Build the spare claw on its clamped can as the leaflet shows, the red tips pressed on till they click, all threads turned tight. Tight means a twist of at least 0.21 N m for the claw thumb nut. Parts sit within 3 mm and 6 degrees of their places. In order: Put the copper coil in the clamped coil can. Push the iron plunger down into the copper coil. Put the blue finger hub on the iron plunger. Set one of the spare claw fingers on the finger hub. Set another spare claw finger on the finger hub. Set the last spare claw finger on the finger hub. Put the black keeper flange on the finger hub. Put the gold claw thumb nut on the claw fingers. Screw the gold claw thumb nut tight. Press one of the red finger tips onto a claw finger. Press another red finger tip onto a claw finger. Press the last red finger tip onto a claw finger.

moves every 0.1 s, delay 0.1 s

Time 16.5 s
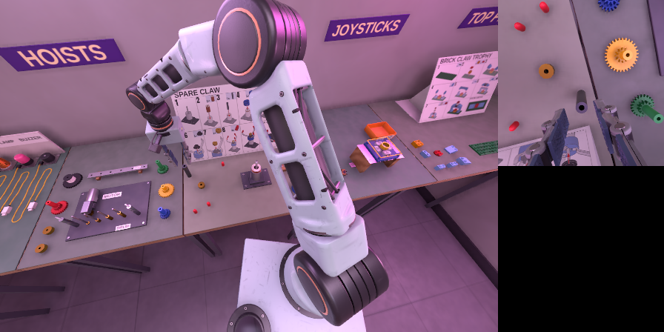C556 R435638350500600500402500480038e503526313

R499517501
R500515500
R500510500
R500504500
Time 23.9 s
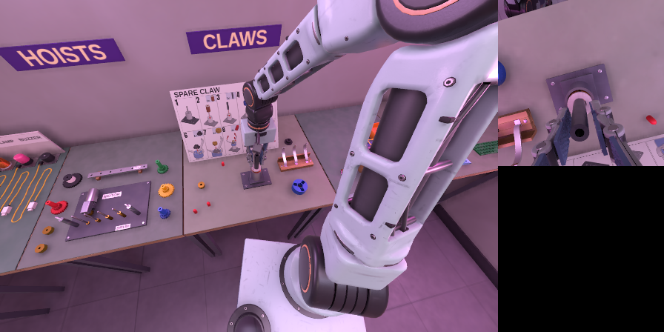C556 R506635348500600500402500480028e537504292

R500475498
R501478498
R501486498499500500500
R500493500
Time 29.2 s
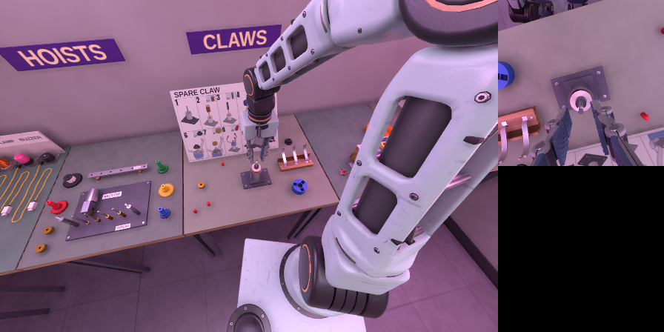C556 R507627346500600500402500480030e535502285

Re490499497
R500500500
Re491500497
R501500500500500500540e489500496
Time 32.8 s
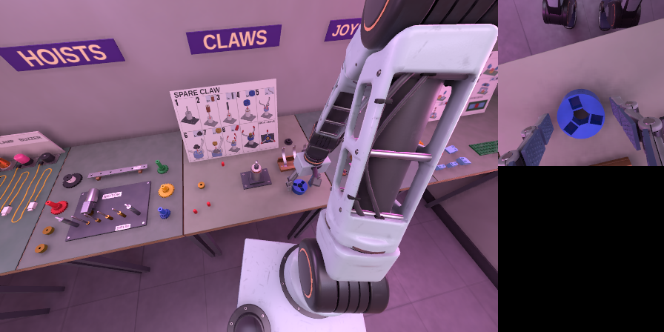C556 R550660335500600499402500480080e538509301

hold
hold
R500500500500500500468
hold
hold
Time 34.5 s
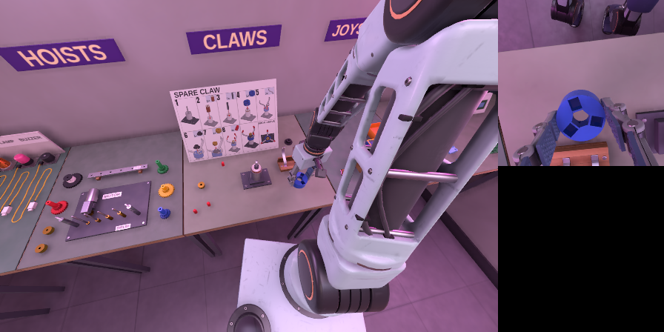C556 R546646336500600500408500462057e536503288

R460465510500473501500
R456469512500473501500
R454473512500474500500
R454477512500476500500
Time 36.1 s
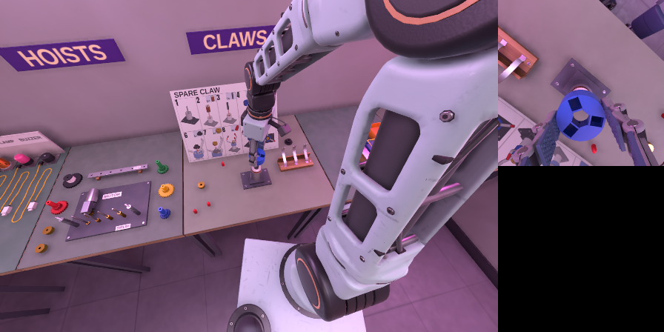C556 R506625347499600500461500408057e529501281

R501513500
R501514500
R500515501
R500517500
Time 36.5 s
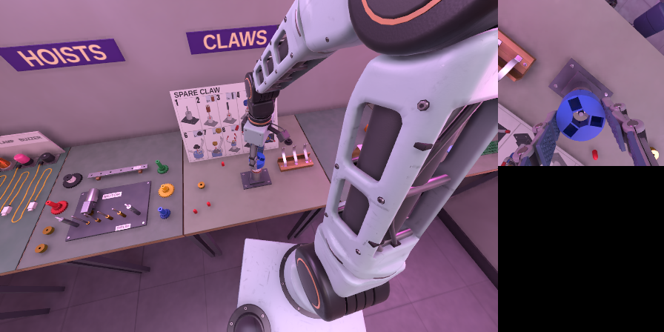C556 R506631347499600500461499408057e528502284

R500518500
R500516500
R500513500
R500510500
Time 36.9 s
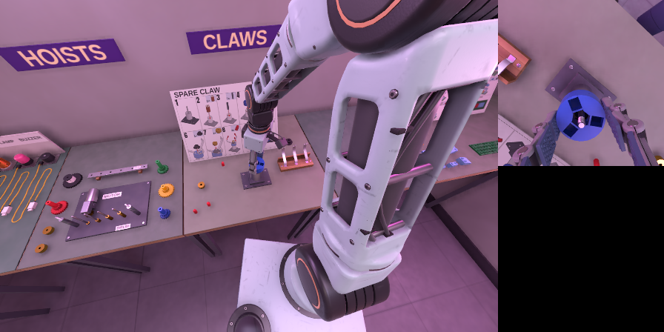C556 R506638347499600500461500408057e526504290

R500508500
R500505500
hold
hold
R500501500500500500510
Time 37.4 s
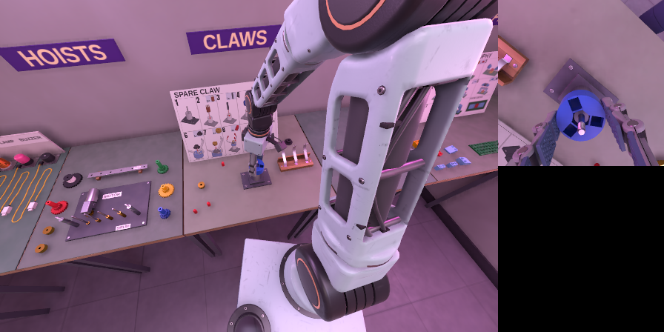C556 R506641347499600500461500408057e526505292

hold
hold
hold
hold
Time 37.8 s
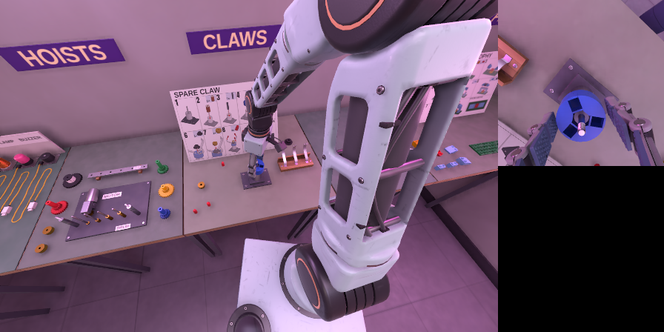C556 R506641347499600500461500408068e526505292

hold
R500494500500501500500
R500487500500503500500
R502476501500507500500
R504466503500511500500
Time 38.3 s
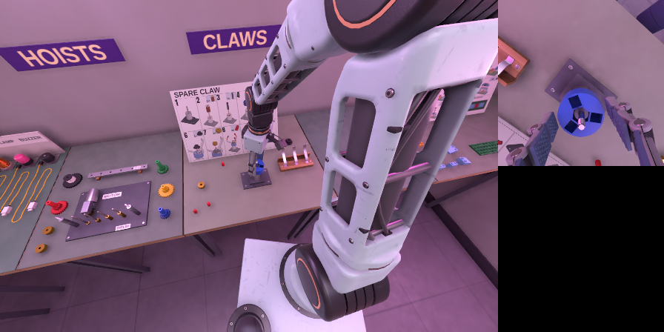C556 R507638347499600500458500409068e526504290

R510462508500516500500
R516465513499520499462
R524476520499521499500
R529489526500522500500
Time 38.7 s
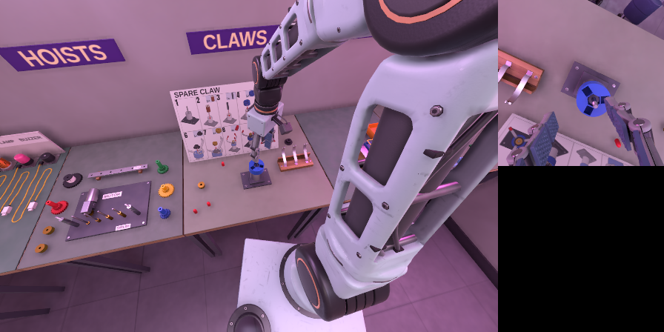C556 R512622351500600500436500423063e529501282

R535503530500525500500
R537513532500527500500
R536521531500526500500
R533526529500524499500
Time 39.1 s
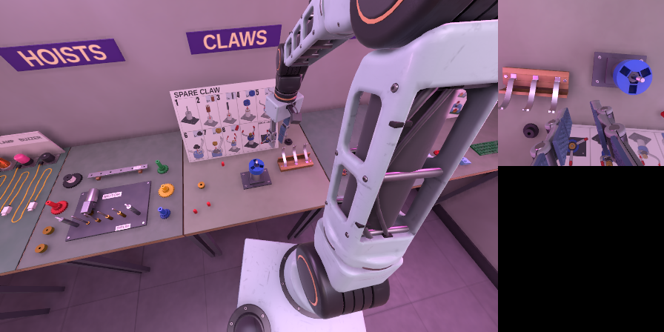C556 R527624364500600499412499453030e530504290

R525530522501520499500
R516532514501515499500e496515525
R508525507501509499500
R502515502501504500500
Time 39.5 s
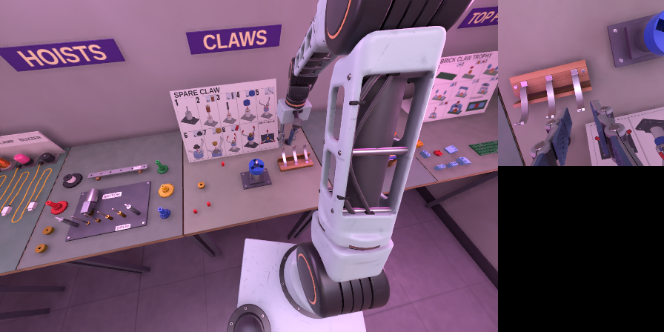C556 R537637372500600499402500478030e530511304

R501507500
hold
hold
hold
R499505500
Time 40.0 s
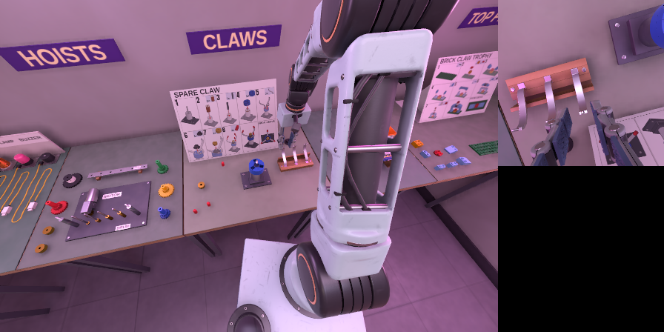C556 R537640373500600499402500480030e530513307

R499511500
R499519500
R500523500
R500520500
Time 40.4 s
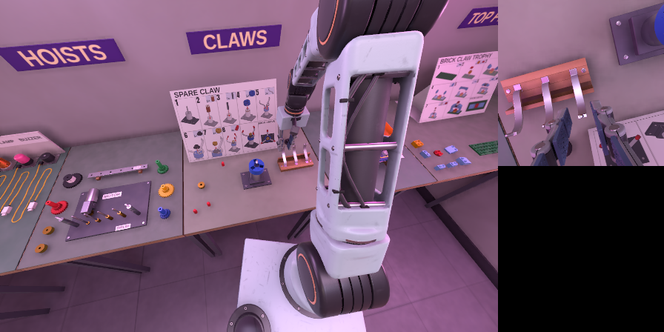C556 R537645373500600499402500480030e530515309

R500514500
R500507500
R500502500
hold
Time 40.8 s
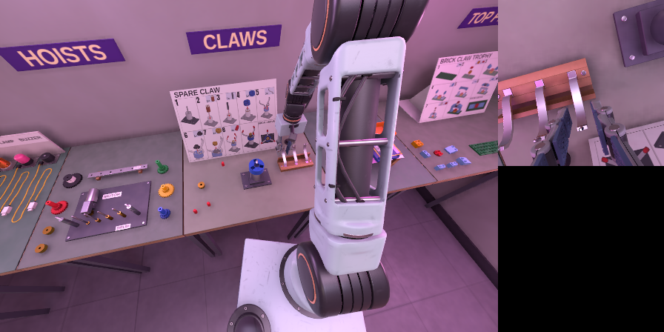C556 R537651373500600499402500480030e530518313

R500500500500500500470
hold
hold
hold
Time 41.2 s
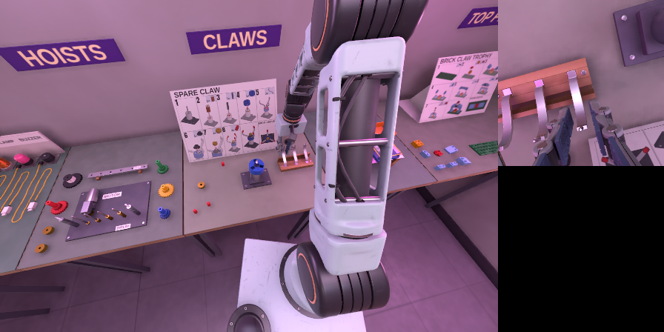C556 R536652373500600499402500480021e530518313

hold
hold
hold
hold
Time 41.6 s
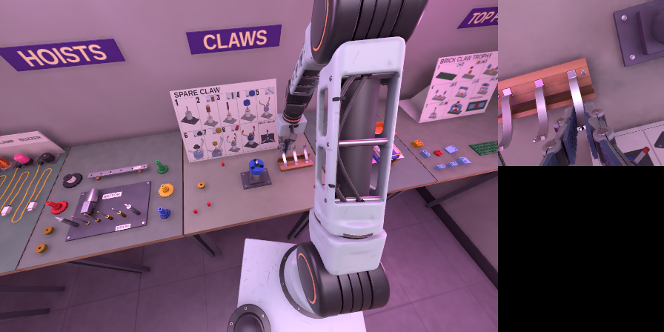C556 R537652373500600499402500480011e530518313

hold
Re509499500
Re517499500
Re518499500
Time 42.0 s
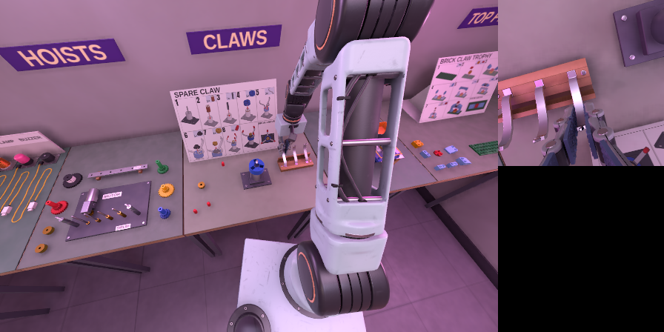C556 R537652373500600499402500480011e531517313

R500498500e515499498
R500492500e509497495
R500484499500498500500
R497471497500492500500
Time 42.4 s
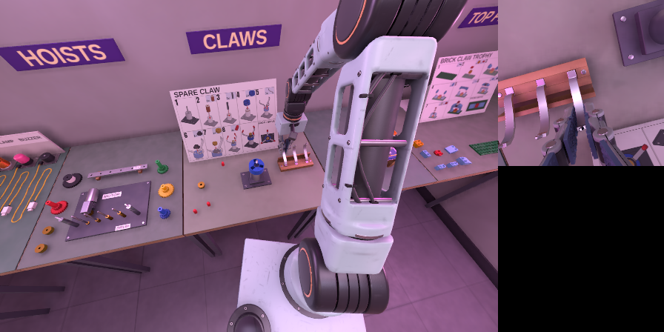C556 R536649373500600500402500480011e537516312

R493460494500484499500
R487454488500477499500
R481454483500472499500
R476455479500468498500
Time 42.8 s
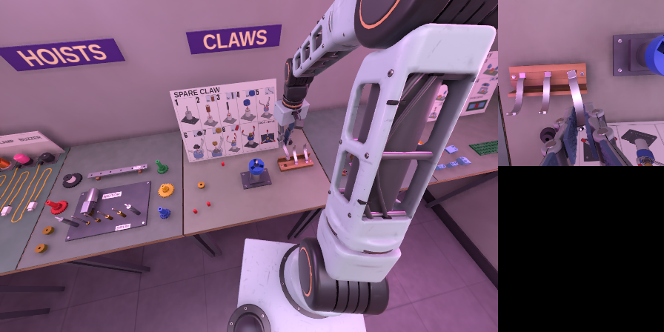C556 R532632369501600501411501454011e537509301

R473458476500465498500
R470461475499463498500
R469463474499462498500
R467465472499461498500
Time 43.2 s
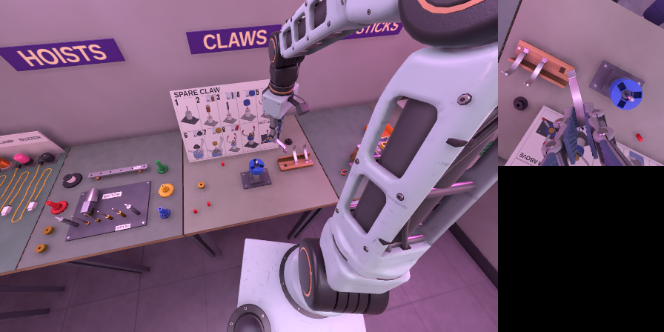C556 R520613359504600503448504415011e535501284

R466469470499461498500
R464474469498462497500
R464484470498465497500
R467499473499469498500
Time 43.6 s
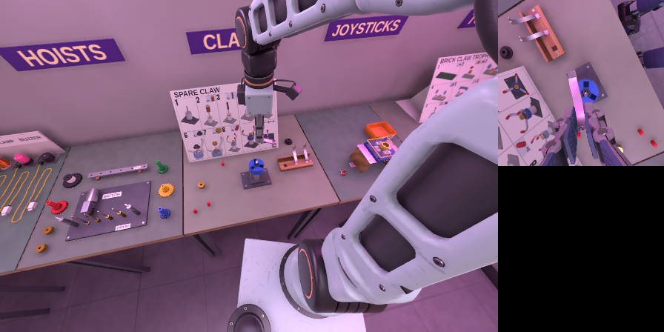C556 R505600345506600505504504400011e533498268

R473515477499472498500
R480532484498473498500
R486543489498473498500
R492545493499476499500
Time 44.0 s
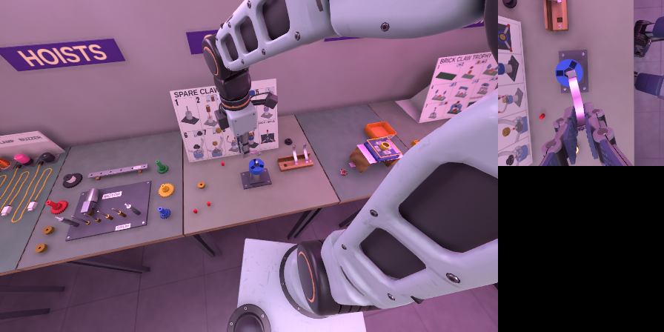C556 R495610336508600505546501411011e531497266

R496539497500482499500
R499528499500489499500
R500516500500495500500e502503513
R500507500500498500500
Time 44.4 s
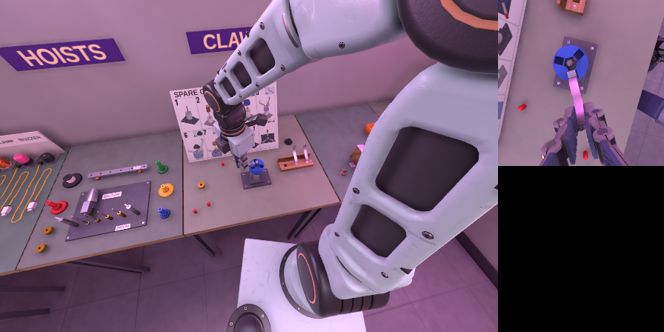C556 R493624335508599506565499424011e529499276

hold
hold
hold
R501502499
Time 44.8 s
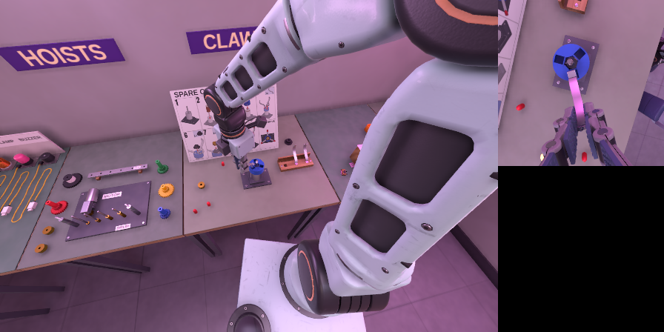C556 R493626335508599506567499426011e530500278

R501504499500501501500
R501505500
R500505500
R499504499
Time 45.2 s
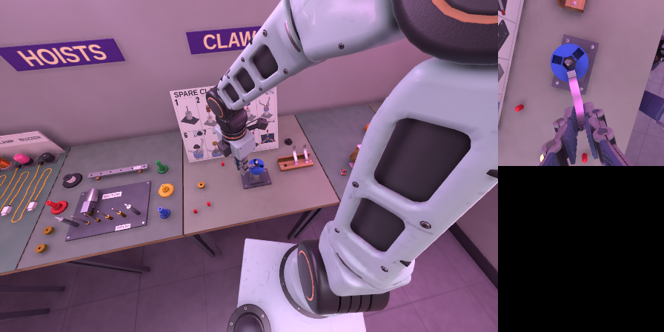C556 R493627335507600506566500425011e530500279

R498502499
R500501500498500502500
R503502502496500505500
R504503503495500505500
